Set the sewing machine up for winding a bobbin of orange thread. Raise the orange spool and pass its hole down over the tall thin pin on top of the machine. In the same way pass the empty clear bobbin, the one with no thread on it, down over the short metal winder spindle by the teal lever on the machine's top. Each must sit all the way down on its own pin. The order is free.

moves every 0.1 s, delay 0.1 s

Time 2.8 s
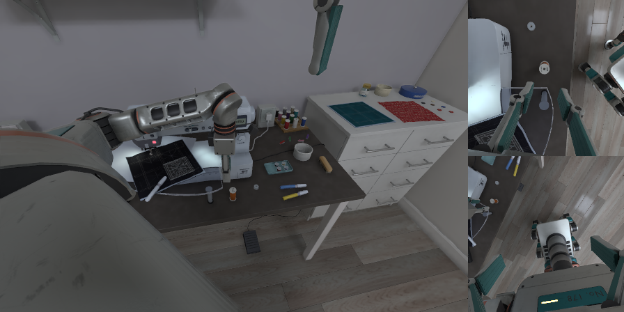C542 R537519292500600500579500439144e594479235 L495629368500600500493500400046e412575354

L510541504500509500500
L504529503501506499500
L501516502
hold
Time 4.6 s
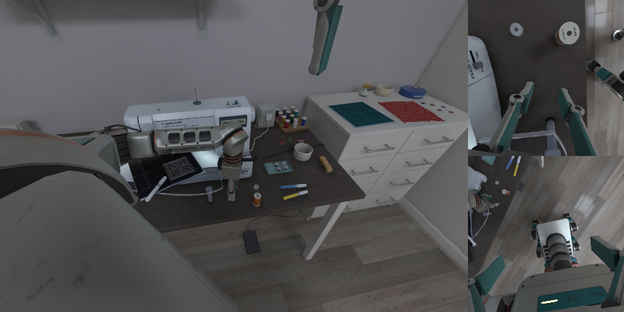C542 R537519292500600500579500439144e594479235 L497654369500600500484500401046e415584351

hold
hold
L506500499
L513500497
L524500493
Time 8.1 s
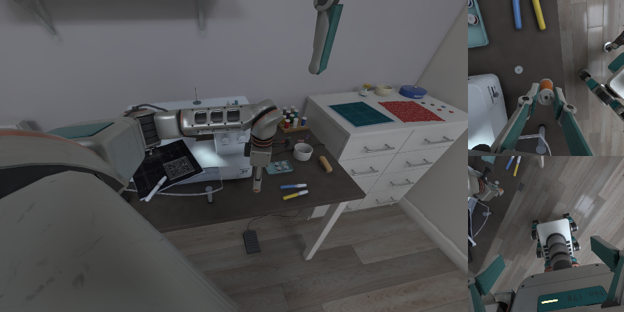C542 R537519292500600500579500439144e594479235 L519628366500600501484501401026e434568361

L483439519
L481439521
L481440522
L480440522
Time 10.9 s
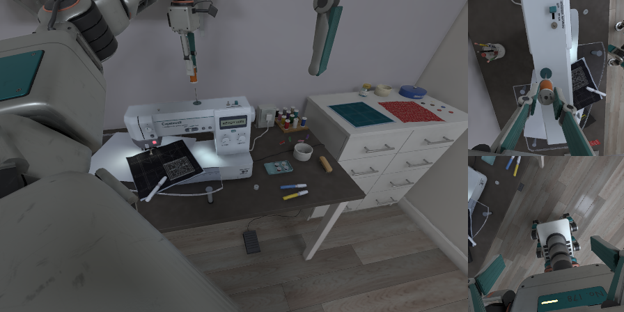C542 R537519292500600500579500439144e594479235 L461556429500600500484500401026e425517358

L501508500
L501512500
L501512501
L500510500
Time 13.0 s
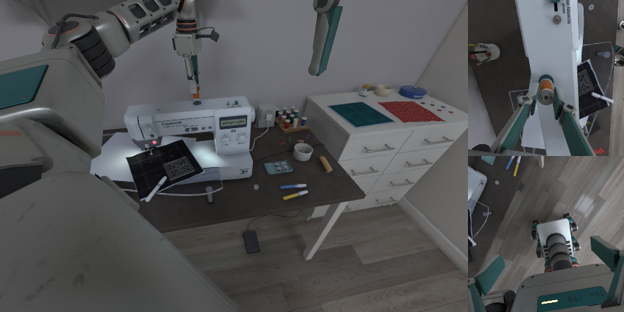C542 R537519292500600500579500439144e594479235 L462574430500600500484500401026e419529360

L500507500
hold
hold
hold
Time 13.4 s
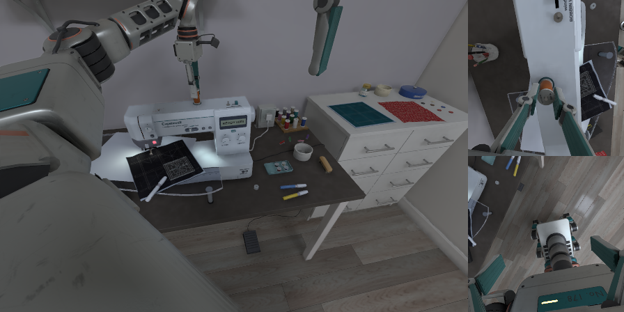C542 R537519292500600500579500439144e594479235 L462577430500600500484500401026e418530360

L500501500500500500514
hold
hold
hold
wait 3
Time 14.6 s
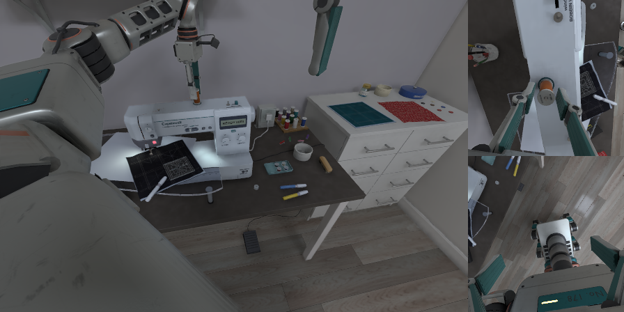C542 R537519292500600500579500439144e594479235 L462577429500600500484500401040e418530360

L502472499
L506464496
L521467485
L536477473
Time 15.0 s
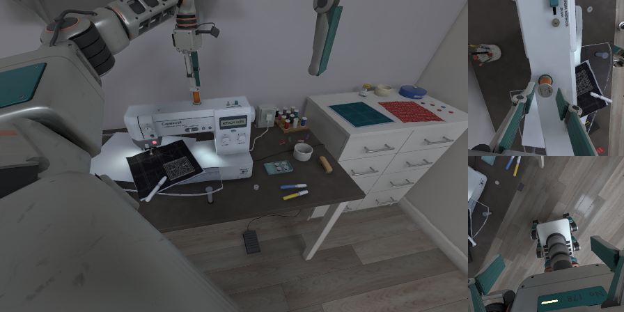C542 R537519292500600500579500439144e594479235 L464566428500600500484500401040e421524359

L548489464
L552495461
L553499460
L553501459
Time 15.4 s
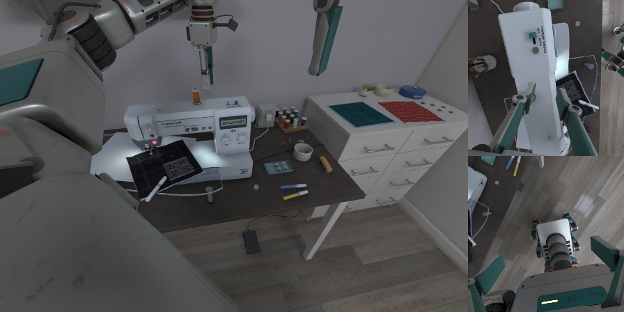C542 R537519292500600500579500439144e594479235 L481563415499600501484501401040e423523359

L554504460
L553509460
L550519463
L545530466
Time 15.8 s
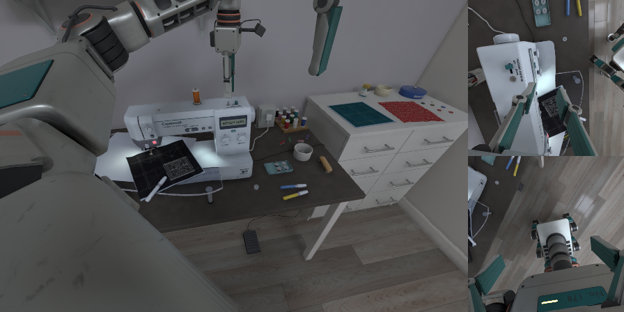C542 R537519292500600500579500439144e594479235 L497565403499600501484501401040e427524360

L538542471
L532551475
L526558480
L522561483
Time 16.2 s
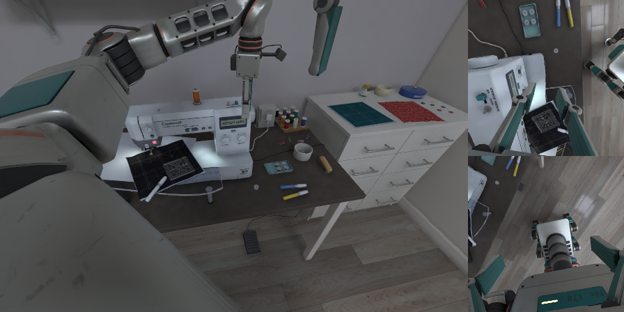C542 R537519292500600500579500439144e594479235 L511582392499600501484500401040e434535363

L519563486
L516564488
L514565489
L514565489
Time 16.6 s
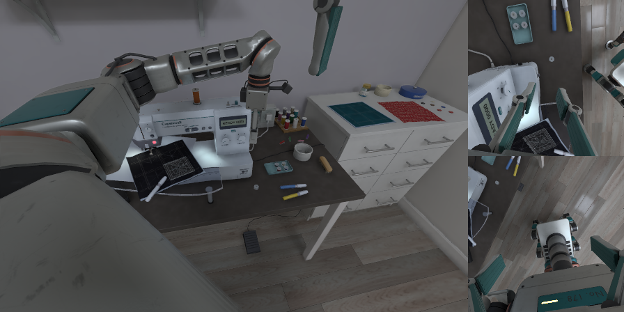C542 R537519292500600500579500439144e594479235 L517602388499600500484500401040e436545364

L513565490
L512565491
L509566493
L507565494
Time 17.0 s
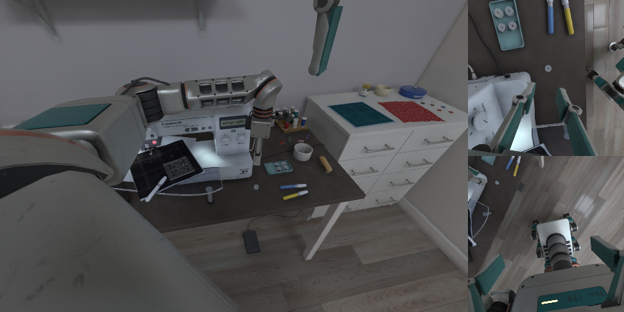C542 R537519292500600500579500439144e594479235 L521624385499600500484500401040e439557363

L504560496
L502552498
L501539499
L500527500
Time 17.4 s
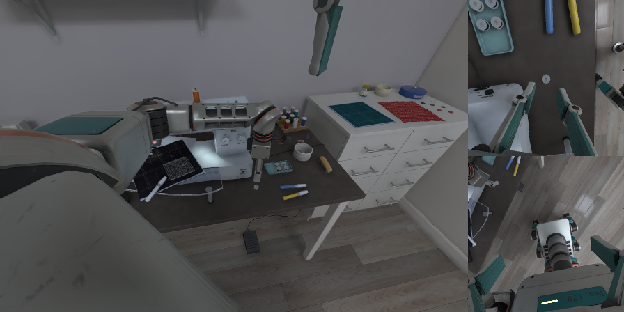C542 R537519292500600500579500439144e594479235 L523645383499600500484500401040e442569361

L500514500
L500506500
hold
hold
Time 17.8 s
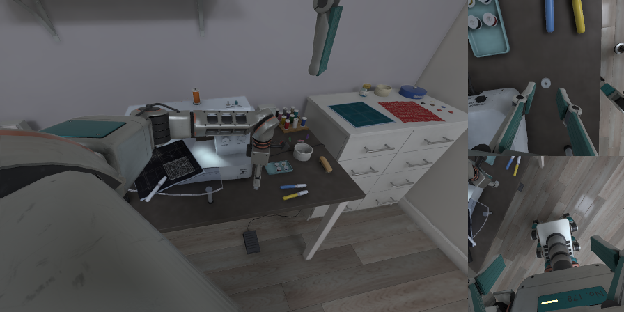C542 R537519292500600500579500439144e594479235 L523650383500600500484500401040e442572360

hold
L500504500
L500509500
L500517500
L500522501
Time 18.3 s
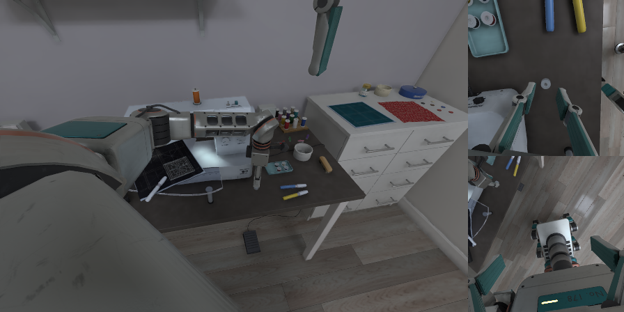C542 R537519292500600500579500439144e594479235 L523652383500600500484500401040e442573360

L500523500
L500520500
L500514500
L500510500
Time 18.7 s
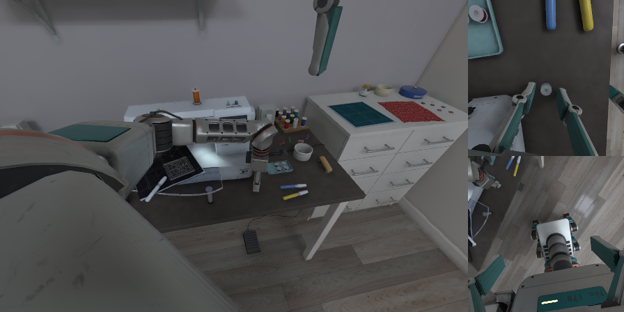C542 R537519292500600500579500439144e594479235 L523660383500600500484500401040e444577359

L500506500
hold
hold
hold
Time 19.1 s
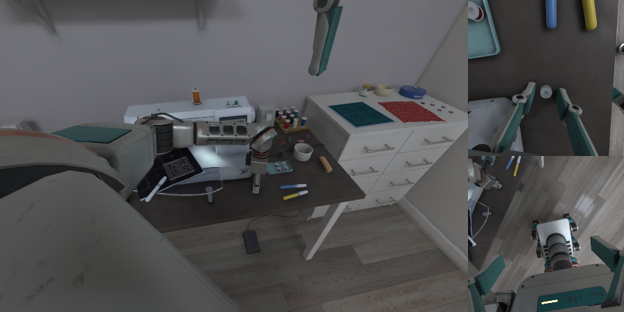C542 R537519292500600500579500439144e594479235 L523661383500600500484500401040e444578358

L500500500500500500460
hold
hold
hold
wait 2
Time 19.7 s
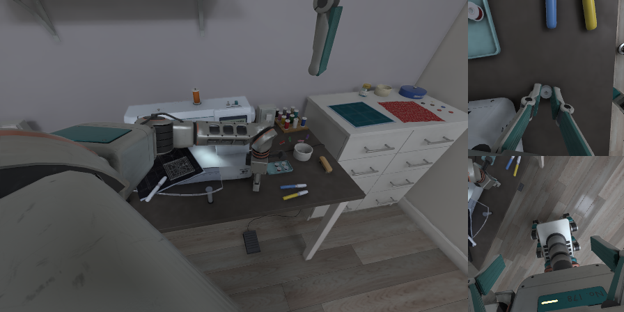C542 R537519292500600500579500439144e594479235 L523661383500600500484500401018e444578358

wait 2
L500493500
L500485500
L500471500
L500459501
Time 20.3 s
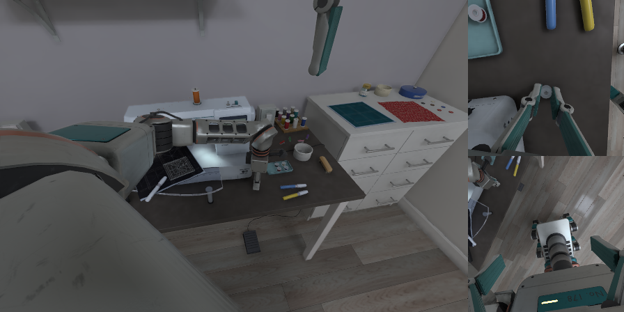C542 R537519292500600500579500439144e594479235 L523657383500600500484500401018e443576359

L498446502
L497438504
L496433506
L495432507
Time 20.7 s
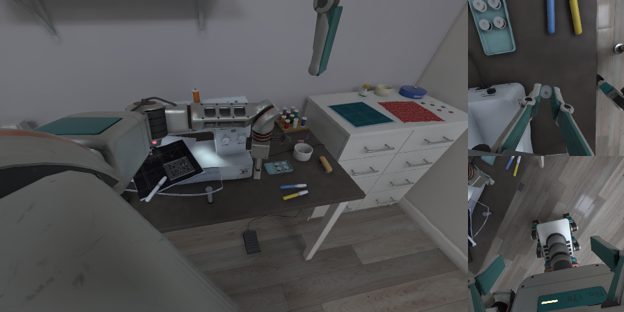C542 R537519292500600500579500439144e594479235 L522636385500600501484501401018e440566362

L494432509
L492433510
L492433511
L492434511
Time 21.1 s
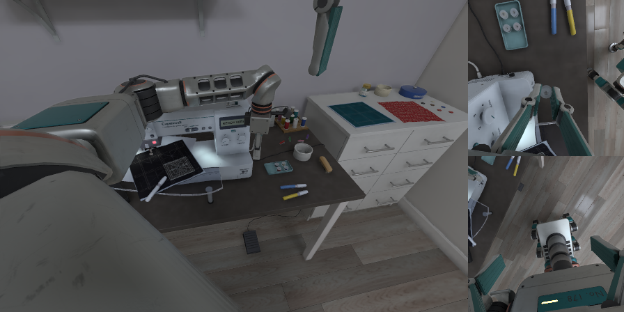C542 R537519292500600500579500439144e594479235 L520613388500600500484500401018e439553364

L491434513
L490434514
L488435517
L485437521
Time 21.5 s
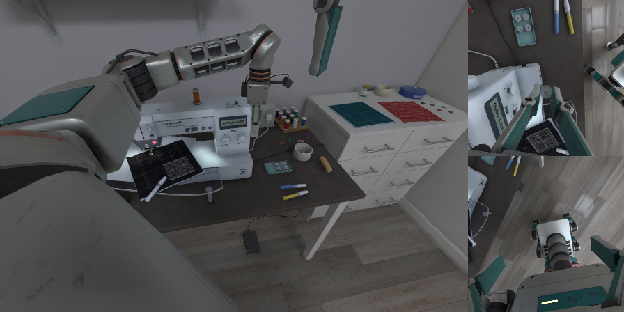C542 R537519292500600500579500439144e594479235 L516590393500600500484500401018e438540364

L480443527
L476449534
L470462542
L465474548
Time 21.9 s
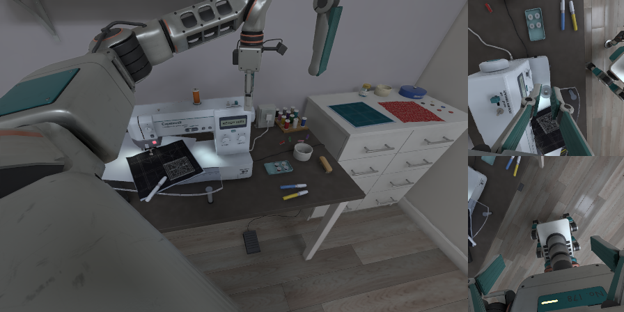C542 R537519292500600500579500439144e594479235 L508572404500600500484500401018e438528362

L463487551
L464495550
L470501542
L477504532
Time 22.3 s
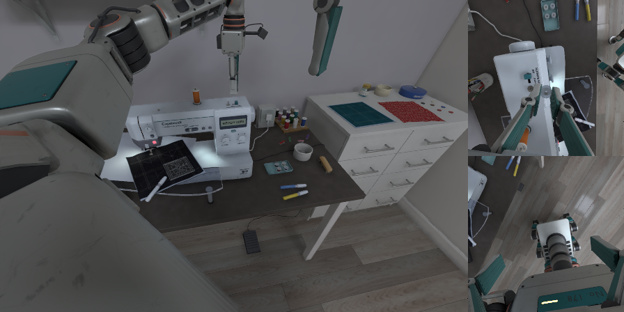C542 R537519292500600500579500439144e594479235 L496568421500600499484499401018e440524362

L486507520
L493508511
hold
L500503501
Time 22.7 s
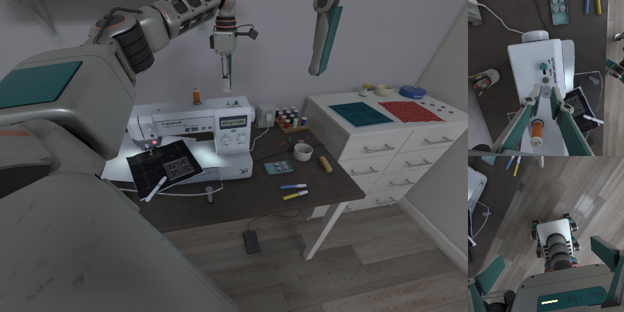C542 R537519292500600500579500439144e594479235 L493571426500600500484500401018e441525362

hold
hold
hold
L500504499504500499500
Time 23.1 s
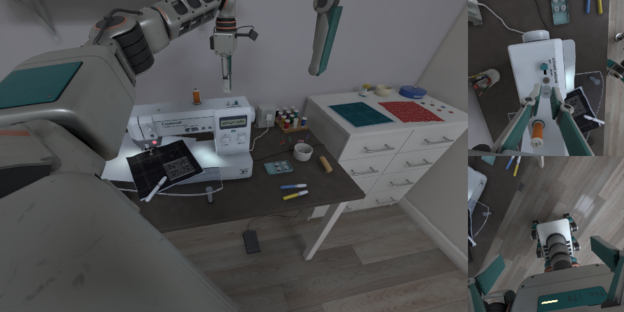C542 R537519292500600500579500439144e594479235 L493571426500600500484500401018e441525362

L500508498509500499500
L499513497514500498500
L499516497517500497500
L500516496517500496500
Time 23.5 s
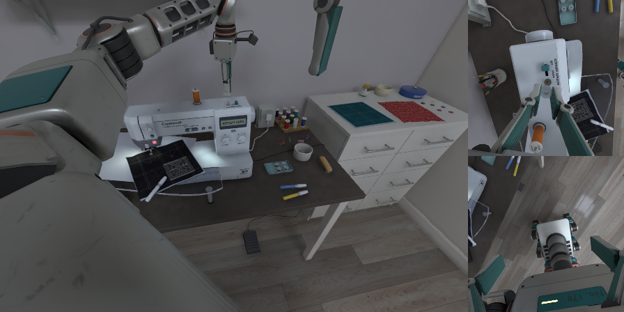C542 R537519292500600500579500439144e594479235 L492574425501599512484512402018e434528362

L501515496516500497500
L501512497511500497500
L500510498507501498500
L500508500
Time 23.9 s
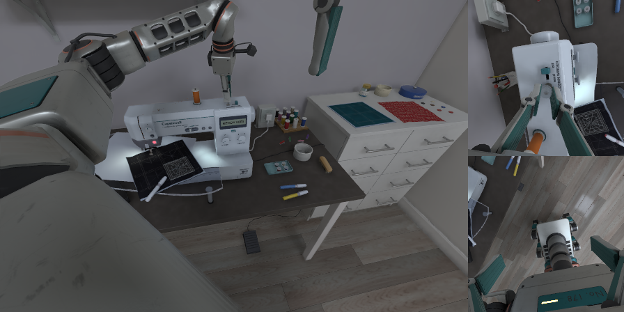C542 R537519292500600500579500439144e594479235 L493579424505595530485530406018e420536361

L500507501
L500506502
L500504502
L500504503
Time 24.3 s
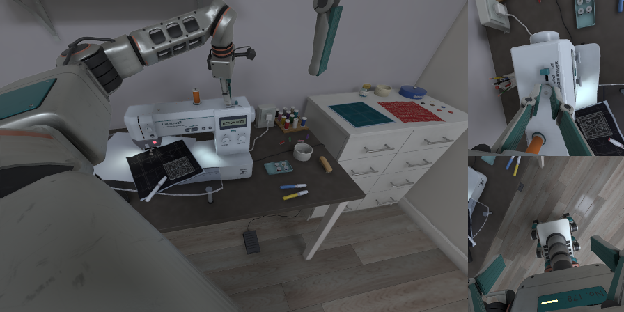C542 R537519292500600500579500439144e594479236 L493581424505595531484531406018e419537361

L500504504
hold
L501504504499500501500
L501503505495500501500
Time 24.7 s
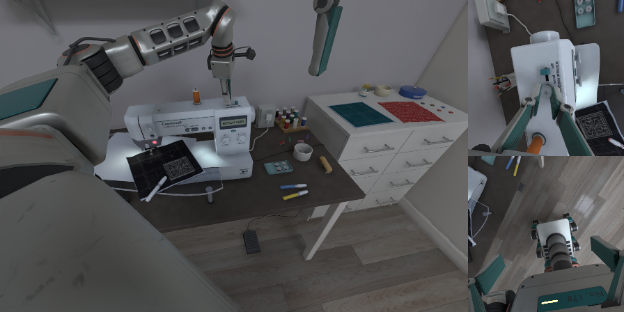C542 R537519292500600500579500439144e594479236 L493581425505595530484530406018e420537361

L501503506489500502500
L501503507485500502500
L501503507484500503500
L501504506485500503500
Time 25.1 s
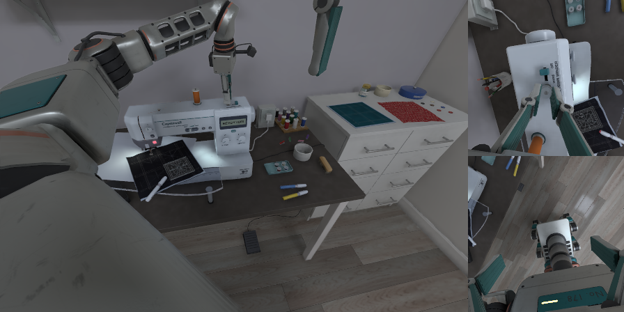C542 R537519292500600500579500439144e594479236 L493581426502599513483513402018e429534363

L501504505486500503500
L501505503491500502500
L500506502
L500506501499500500500
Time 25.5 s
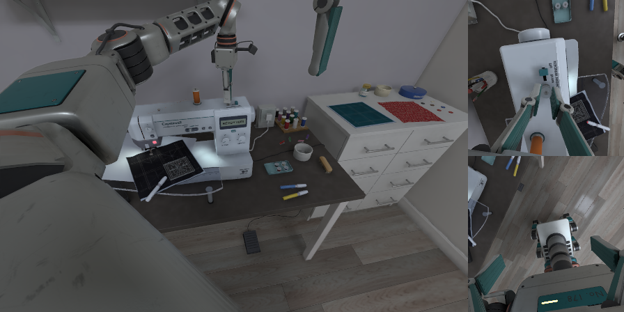C542 R537519292500600500579500439144e594479235 L493581426500600500483500401018e438531363

hold
hold
hold
L500507500
L500509500
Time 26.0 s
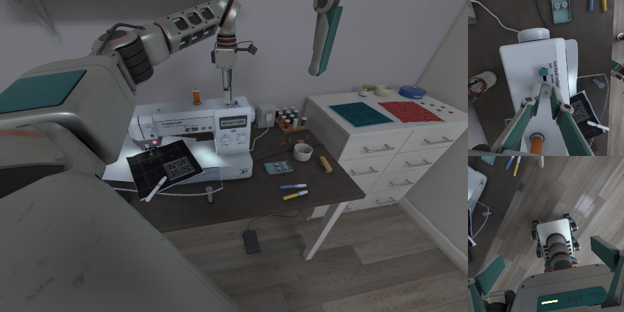C542 R537519292500600500579500439144e594479235 L493581426500600500483500401018e439531363

L500511500
L500512500
L500513501
L500513501
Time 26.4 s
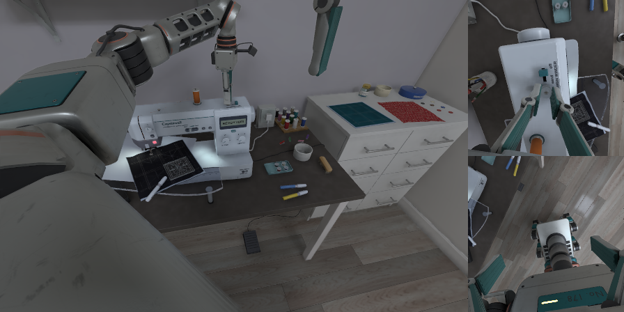C542 R537519292500600500579500439144e594479235 L493583426500600500483500401018e438532363

L500513501
L500513501
hold
hold
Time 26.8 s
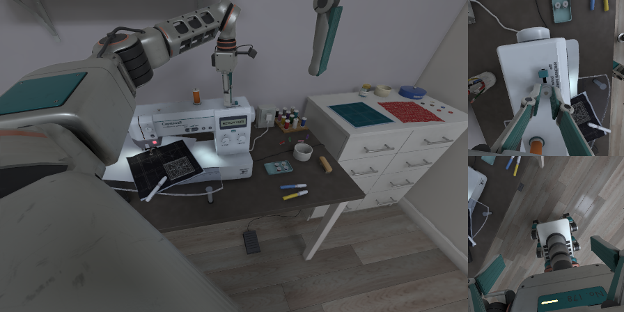C542 R537519292500600500579500439144e594479236 L493584426500600500483500401018e438533364

L500509501
L500507501
L500505500
L500502500
hold
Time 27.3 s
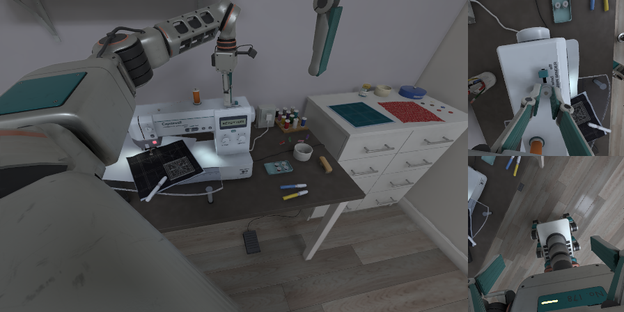C542 R537519292500600500579500439144e594479235 L493584426500600500483500401018e438533363

hold
hold
L500500500500500500500
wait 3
L500500500500500500516
hold
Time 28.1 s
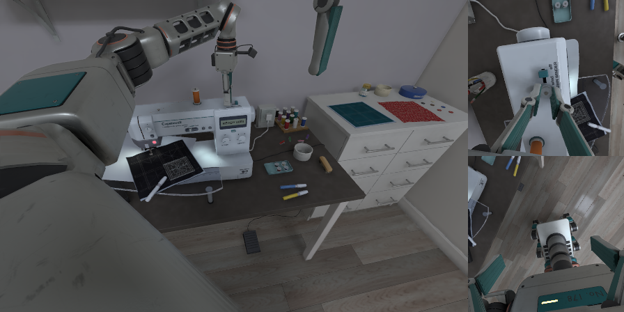C542 R537519292500600500579500439144e594479235 L493584426500600500483500401018e438532363

hold
hold
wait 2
L500495500
L500489500
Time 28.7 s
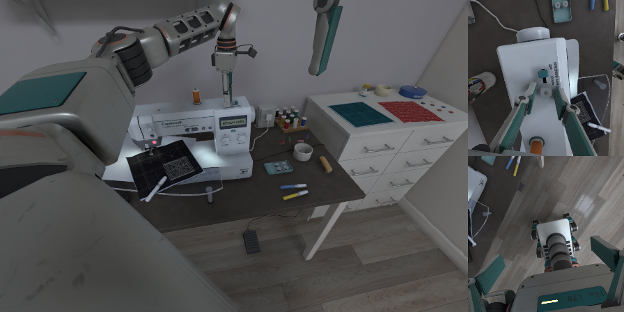C542 R537519292500600500579500439144e594479235 L493584426500600500483500401035e438532363

L500477499
L499467495
L496458485
L492455475
